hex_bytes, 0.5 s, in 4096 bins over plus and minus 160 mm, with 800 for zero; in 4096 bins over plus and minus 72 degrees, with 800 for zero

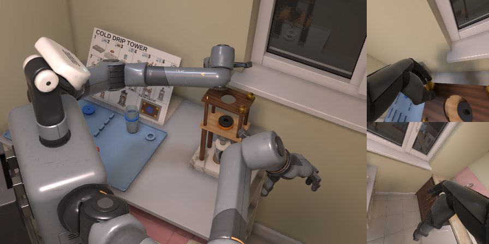R 284 978 733, 0 100 0, 92 0 40, 96, tips 17 -13 122, 29 106 123, 6 107 125, -18 107 121. L 151 1153 1305, 0 100 1, 16 1 -99, 27, tips 17 -25 123, 25 -69 125, 6 -68 125, -13 -40 66. Base. Camera 2315, 2 72 69, 100 -3 0

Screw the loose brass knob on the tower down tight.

80080080080080080000080080080080080080080080080080080080081980F8117F380381CD1D7FF7CB8007F784B8018008427FE800800800800800800
